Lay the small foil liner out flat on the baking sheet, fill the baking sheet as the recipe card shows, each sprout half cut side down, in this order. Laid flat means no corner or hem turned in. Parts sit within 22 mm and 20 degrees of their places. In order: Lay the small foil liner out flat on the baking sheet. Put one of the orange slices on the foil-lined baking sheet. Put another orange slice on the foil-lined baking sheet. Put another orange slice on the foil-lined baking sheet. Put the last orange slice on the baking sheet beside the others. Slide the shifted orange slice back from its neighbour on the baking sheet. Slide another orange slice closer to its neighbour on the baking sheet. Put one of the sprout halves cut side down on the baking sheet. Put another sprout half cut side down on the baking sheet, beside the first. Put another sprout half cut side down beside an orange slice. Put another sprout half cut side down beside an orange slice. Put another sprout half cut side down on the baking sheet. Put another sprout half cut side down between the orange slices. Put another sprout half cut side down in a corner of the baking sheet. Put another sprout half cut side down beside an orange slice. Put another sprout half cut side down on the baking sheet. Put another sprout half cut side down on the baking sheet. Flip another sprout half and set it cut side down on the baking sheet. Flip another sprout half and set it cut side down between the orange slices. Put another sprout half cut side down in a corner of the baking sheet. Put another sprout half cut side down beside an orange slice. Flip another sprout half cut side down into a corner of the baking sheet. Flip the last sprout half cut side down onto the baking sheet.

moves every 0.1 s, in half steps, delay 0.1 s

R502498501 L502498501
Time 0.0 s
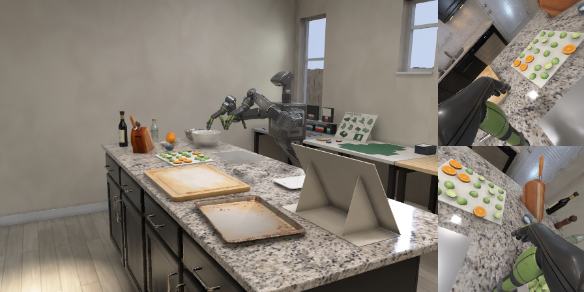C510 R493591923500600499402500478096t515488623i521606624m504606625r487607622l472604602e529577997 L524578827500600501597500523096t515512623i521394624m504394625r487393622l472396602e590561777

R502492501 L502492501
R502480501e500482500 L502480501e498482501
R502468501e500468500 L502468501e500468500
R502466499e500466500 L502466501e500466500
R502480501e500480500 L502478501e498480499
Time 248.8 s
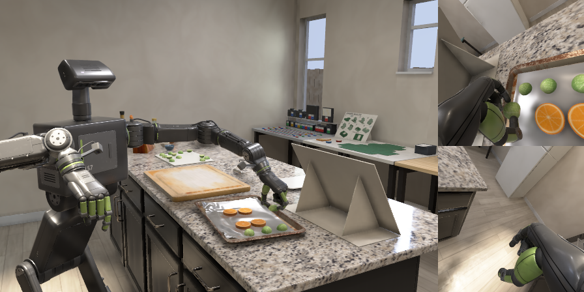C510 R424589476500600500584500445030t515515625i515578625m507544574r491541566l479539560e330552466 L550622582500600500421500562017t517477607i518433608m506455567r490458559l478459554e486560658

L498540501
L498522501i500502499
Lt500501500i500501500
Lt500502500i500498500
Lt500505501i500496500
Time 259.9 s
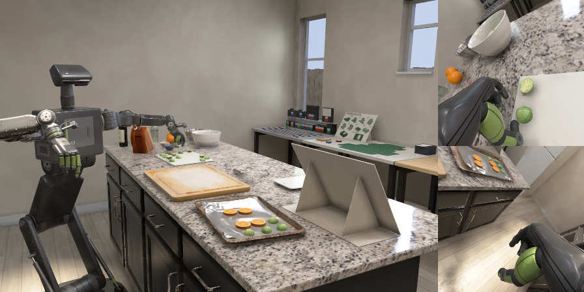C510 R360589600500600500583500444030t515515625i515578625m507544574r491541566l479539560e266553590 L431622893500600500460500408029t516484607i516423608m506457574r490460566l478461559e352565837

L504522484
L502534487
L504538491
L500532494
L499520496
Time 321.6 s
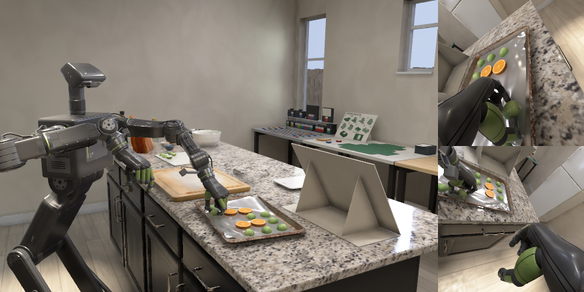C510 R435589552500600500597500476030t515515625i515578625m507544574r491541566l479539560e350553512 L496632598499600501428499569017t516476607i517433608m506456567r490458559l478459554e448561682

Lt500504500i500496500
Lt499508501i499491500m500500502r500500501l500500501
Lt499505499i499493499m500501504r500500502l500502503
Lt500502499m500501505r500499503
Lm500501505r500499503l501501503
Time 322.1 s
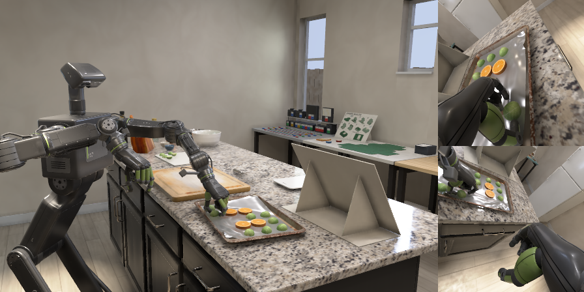C510 R435589552500600500597500476030t515515625i515578625m507544574r491541566l479539560e350553512 L496632598500600501428499569027t516483607i516425608m506456569r490458561l478460556e448561682

L499486504r500500502
L497460505m500500502r500500502l501500502
Re502500501 L495440526500496500500t500501500i500499500l500500502e506458529
L493438569500490500500m500500501r500501501e507446569
L489452607499484498500i500499500r500501501e506450600
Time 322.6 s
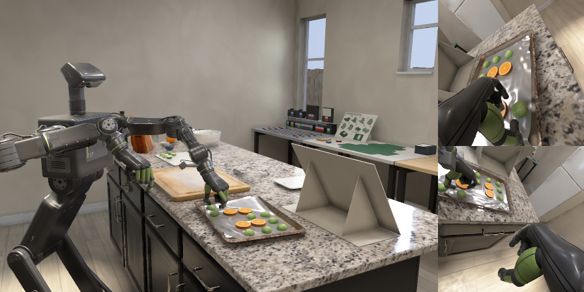C510 R435589551500600500597500476030t515515625i515578625m507544574r491541566l479539560e350553512 L496624601500600501426500567027t516483607i516424607m506457573r490458564l479461559e449557685

L487476630500480500500e497464615
L487490639500478500500r500501501
L486500639501476502500
L486500639501474502500r500501501
L486500639501474502500e464494608
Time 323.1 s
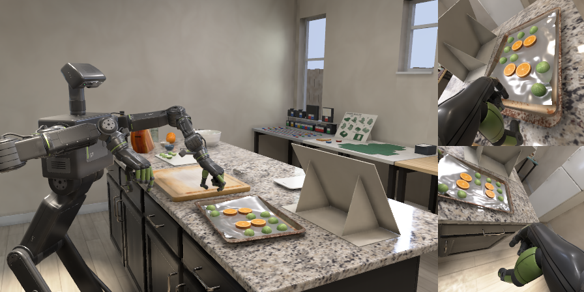C510 R435589552500600500597500476030t515515625i515578625m507544574r491541566l479539560e350554512 L492619636501600500414501552028t516483607i516423607m506457574r490459565l478461560e447548715

L486500639500474500500e456494602
L486500639500472500500e449500598
L486500639501470502500
L485498637501470502500
L485498637502470501500
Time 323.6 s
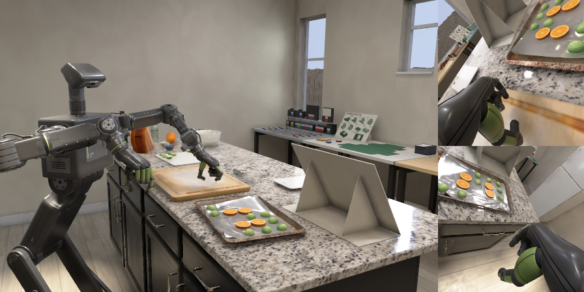C510 R435589552500600500597500476030t515515625i515578625m507544574r491541566l479539560e350554512 L488619677501600500403501525028t516483607i516423607m506457574r490460566l478461560e429549749

L487500637502468501500e424514578
L487500639500468500500e423514566
L485498637500468500500
L484498635501468502500
L486498635501468502500
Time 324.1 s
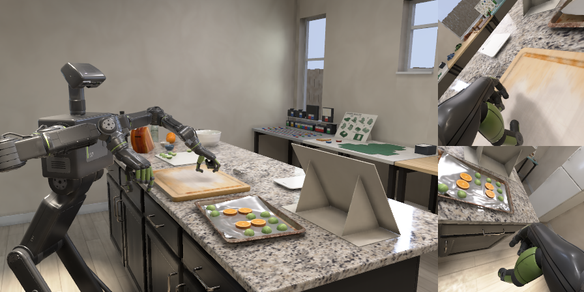C510 R435589552500600500597500476030t515515625i515578625m507544574r491541566l479539560e350553512 L485619711500600500400500498028t516483607i516423607m506457574r490460566l478461560e411553765

L486498635502470499500
L484498635502470499500
L486498633500470500500
L486498635500468500500
L485498637502470499500e448524508
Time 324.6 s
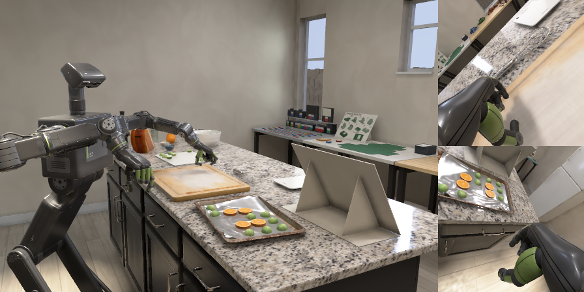C510 R435589552500600500597500476030t515515625i515578625m507544574r491541566l479539560e351553512 L481619751500600500406500466028t516483607i516423607m506457574r490460566l478461560e387561775

L484498633502472499500
L486498633500472500500
L484498633500472500500
L486496633500474500500
L486496633502476499500
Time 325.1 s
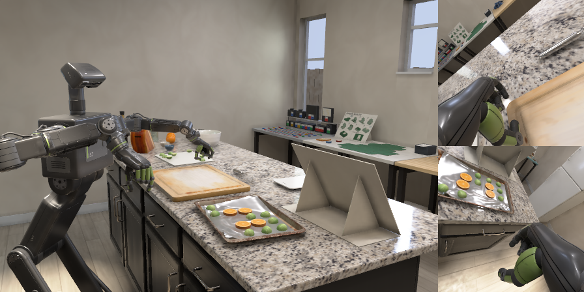C510 R435589552500600500597500476030t515515625i515578625m507544574r491541566l479539560e351553512 L477619784500600500417500445028t516483607i516423607m506457574r490460566l478461560e380564776

L488496632502478499500e512500499
L488498632502478499500e520496496
L488498626500480500500e531490493
L488500612500486500500
L492504588502492499500
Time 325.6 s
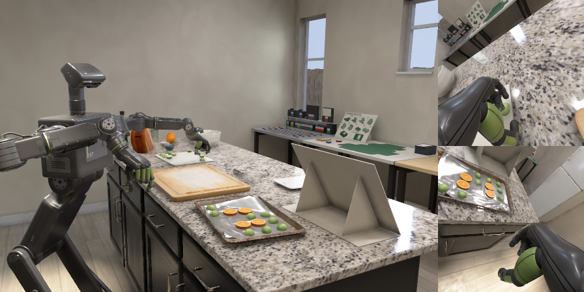C510 R435589552500600500597500476030t515515625i515578625m507544574r491541566l479539560e351554512 L473619820500600499429499430028t516483607i516423607m506457574r490460566l478461560e384563775

L494510560
L499510532
L499504511
hold
hold
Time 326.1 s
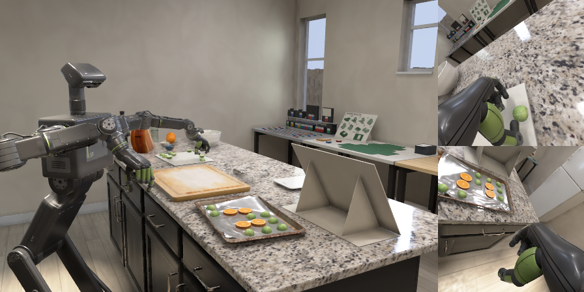C510 R435589552500600500597500476030t515515625i515578625m507544574r491541566l479539560e350554512 L472621832500600500431500428028t516483607i516423607m506457574r490460566l478461560e393560773

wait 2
L497496497
L496496495
hold
L499496496499498498500
hold
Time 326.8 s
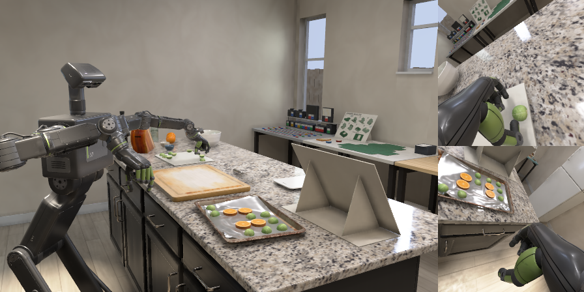C510 R435589552500600500597500476030t515515625i515578625m507544574r491541566l479539560e350554512 L472621832500600500431500428028t516483607i516423607m506457574r490460566l478461560e392560773

hold
L496510499
L496526501
L498536501
L500538500
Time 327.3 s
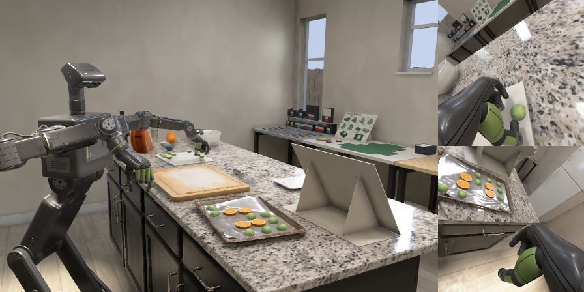C510 R435589552500600500597500476030t515515625i515578625m507544574r491541566l479539560e350554512 L472624832500600500431500427028t516483607i516423607m506457574r490460566l478461560e393560773

L498530501
L496520501
L498508499
L498500499
hold
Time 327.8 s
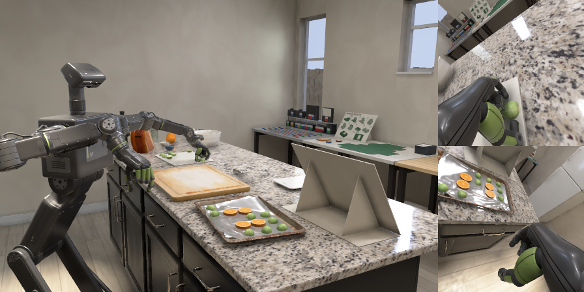C510 R435589552500600500597500476030t515515625i515578625m507544574r491541566l479539560e350554512 L472632832500600500431500428028t516483607i516423607m506457574r490460566l478461560e396560772

Lt501495500i501506501
Lt501488500i501512501
hold
Lt501491500i501512500
Lt500502499i500501499
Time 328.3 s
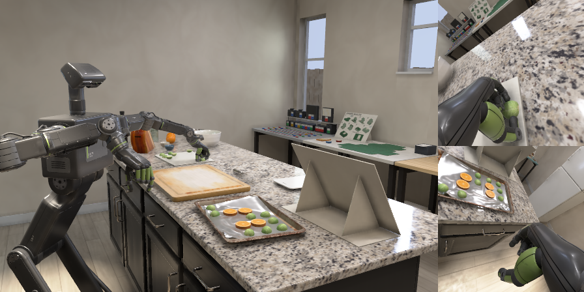C510 R435589552500600500597500476030t515515625i515578625m507544574r491541566l479539560e351553512 L472632832501600500431501427018t517476607i517431608m506457574r490460566l478461560e396560772

Li501503498m500500498r500500498l501500498
Lm500500497r500500497
Lt500497499i501504499m500500497l501500497
Lm500500497r500500497
Lm500500497r500500497l500500498
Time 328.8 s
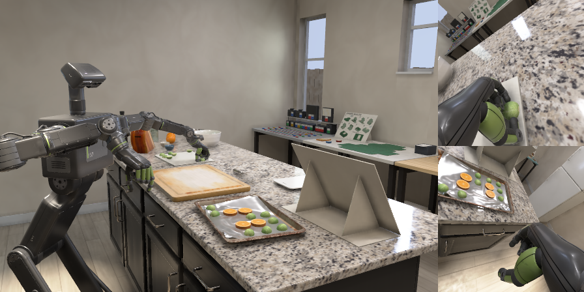C510 R435589552500600500597500476030t515515625i515578625m507544574r491541566l479539560e351553512 L472632832500600500431500427019t517479606i518432607m506457571r490460563l479461558e396560772

Lt500498499i500504499m500500497l500500498
L498494499m500500497r500499498l500499498
L497474497
L499452490500502500500
L504438455500506500500
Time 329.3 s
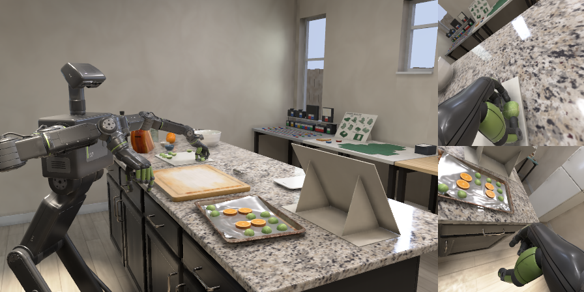C510 R435589552500600500597500476030t515515625i515578625m507544574r491541566l479539560e351554512 L472630832500600500431500427018t517477607i517432608m506457567r490459560l479460554e395560773

L508438419500510500500
L513456392502512499500
L515480377501514502500
L517496370501516502500
L519500368500518500500
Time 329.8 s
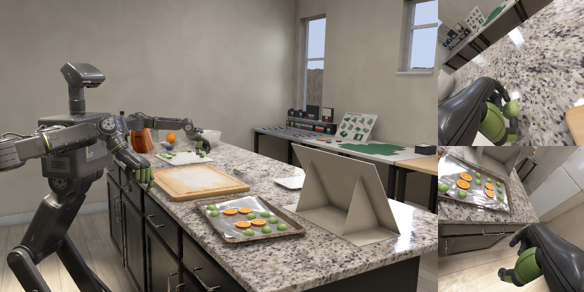C510 R435589552500600500597500476030t515515625i515578625m507544574r491541566l479539560e350554512 L475618810500600501425501434018t517477607i517432608m506457567r490459560l479460554e383563775

L519498368498520501500
L517498370498520501500
L518498366498522501500
L519498368498522501500
L517498370500522500500
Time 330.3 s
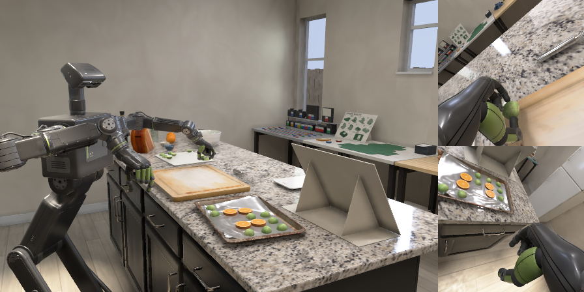C510 R435589552500600500597500476030t515515625i515578625m507544574r491541566l479539560e351553512 L481619775500600500414501449018t517477607i517432608m506457567r490459560l479460554e384561775

L517498368500522500500
L517498370500522500500
L517498370500524500500
Re501500502 L517498370500524500500e569480472
L517496370498524501500e573476465
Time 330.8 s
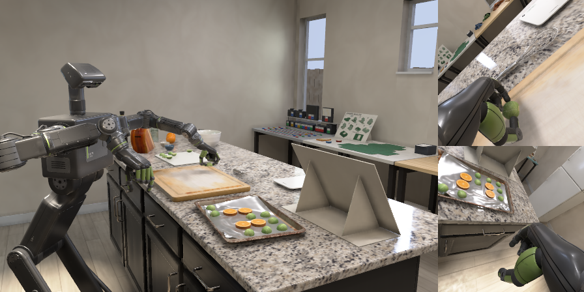C510 R435589552500600500597500476030t515515625i515578625m507544574r491541566l479539560e351553512 L487619740501600501405501468018t517477607i517432608m506457567r490459560l479460554e398558772

L517496370498522501500
L515498371500522500500
L517498370500524500500
L517496370500524500500
L517498370500522500500e577484426
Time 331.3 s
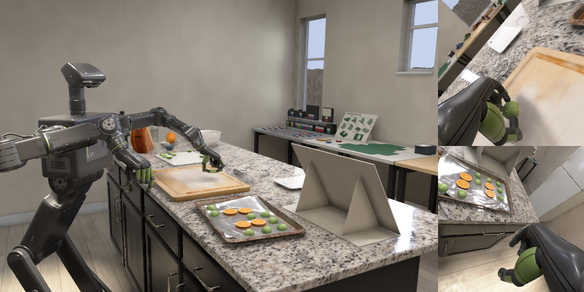C510 R435589552500600500597500476030t515515625i515578625m507544574r491541566l479539560e351554512 L492619705500600501401500489018t517477607i517432608m506457567r490459560l479460554e419553760

L517498370498522499500e571486422
L518496372498522499500e564488417
L516498373500520500500
L516496373500520500500
L517496370499520498500
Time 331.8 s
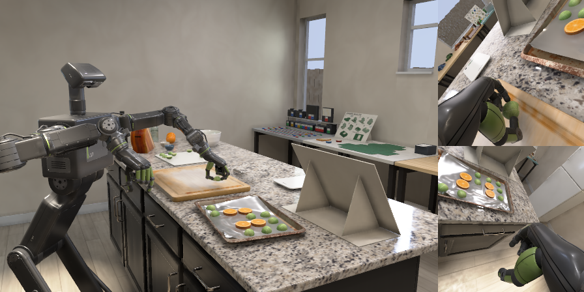C510 R435590552500600500597500476030t515515625i515578625m507544574r491541566l479539560e350554512 L498619670500600501400500509018t517477607i517432608m506457567r490459560l479460554e438550738

L516498373499518498500e542502392
L516498373500516500500e532502393
L516500375498516501500e525508389
L516508381498514499500
L513530407499510498500
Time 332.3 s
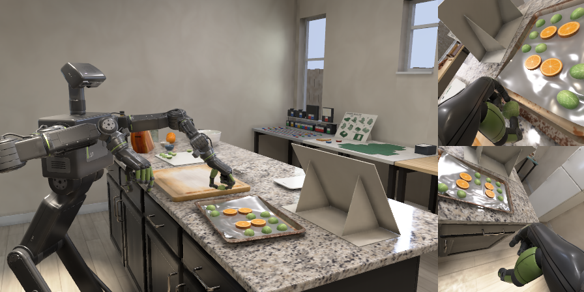C510 R435590552500600500597500476030t515515625i515578625m507544574r491541566l479539560e350554512 L503619634499600501403499526018t517477607i517432608m506457567r490459560l479460554e448551709

L507552438499508498500
L505556474
L503544497m500499500r500499499l500500499
L500522506t500499500i500501500m500499500r500500499l500500499
Lt500501500i500499500m500501500r500501500l500500501
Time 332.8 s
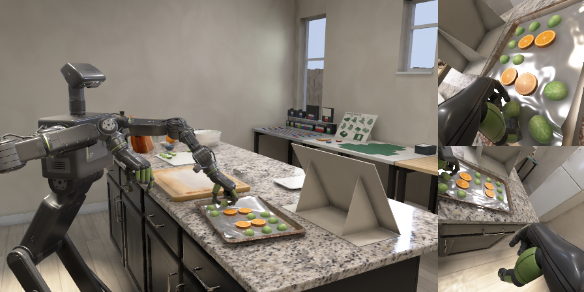C510 R435590552500600500597500476030t515515625i515578625m507544574r491541566l479539560e350554512 L506631619500600501405500532018t517477607i517432608m506457567r490459560l479460554e449560694

L499498502t500504500i500497500m500501500r500501501l500500501
Lt498506500i499494499r500500501
L499498502t499504500i499493500m500500503r500500502l500500502
Li499495500m500500505r500499503
Li500498500m500499506r500500504
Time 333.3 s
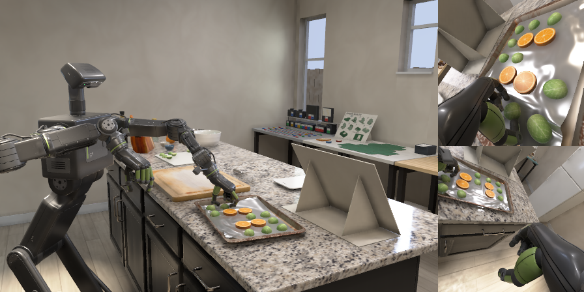C510 R435589552500600500597500476030t515515625i515578625m507544574r491541566l479539560e350554512 L506632619500600501405500532025t516482607i516426608m506457567r490459560l478460555e449561694

L499494502l500500502
L497472505m500499503e502482499
L493448512500498500500t500501500i500498500r500500502e501464510
L482438545500492500500l500500501
L467442582500486500500
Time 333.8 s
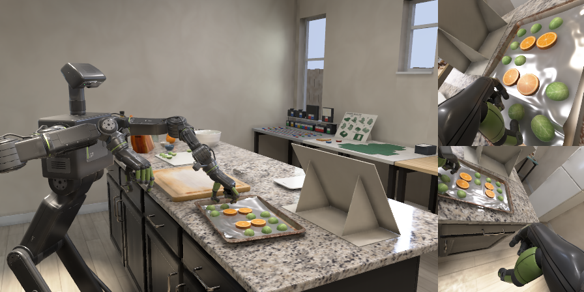C510 R435590552500600500597500476030t515515625i515578625m507544574r491541566l479539560e350554512 L505627620500600500405500531027t516483607i516424608m506456574r490459565l478460558e449557695

L458464610500482500500l501501502
L452486622500478500500
L451498626501476502500l501501501e473486603
L451500626501476502500e466488599
L451500626500474500500e457496604
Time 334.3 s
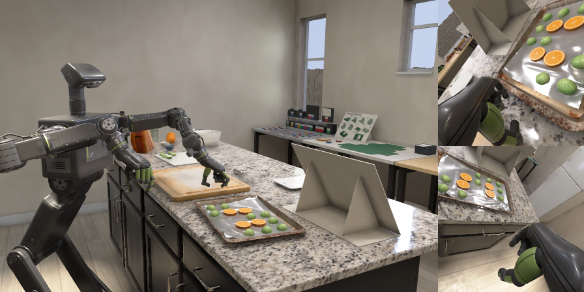C510 R435589552500600500597500476030t515515625i515578625m507544574r491541566l479539560e350554512 L494619647501600500401501514029t516483607i516423608m506456574r490459566l479461560e445550722

L450502624501474502500e451502597
L449500629501472502500
L449500629501470502500
L449498629500468500500
L451500626502468501500
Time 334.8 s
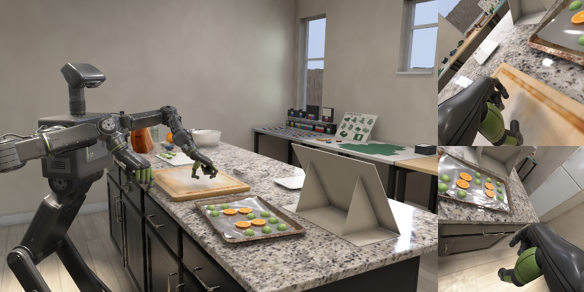C510 R435589552500600500597500476030t515515625i515578625m507544574r491541566l479539560e350554512 L481619681501600500401500489029t516483607i516423608m506456574r490459566l479461560e430551749

L450500624502468501500e413514575
L449500627501468502500
L448500625500468500500
L448502625501468502500
L448500625501466502500
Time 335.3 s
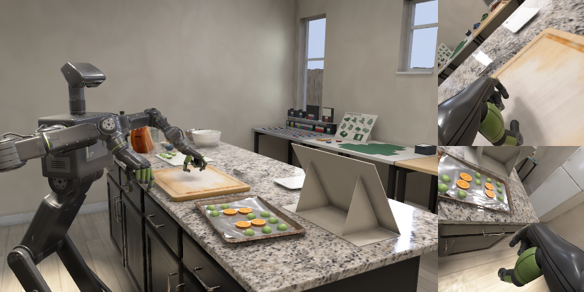C510 R435589552500600500597500476030t515515625i515578625m507544574r491541566l479539560e350554512 L467619714501600500408500460029t516483607i516423608m506456574r490459566l479461560e404556769

L450498624502466499500e382534531
L450498622502466499500e383538521
L448498623501466502500e390538508
L450498622501468502500e400532499
L452500622500468500500
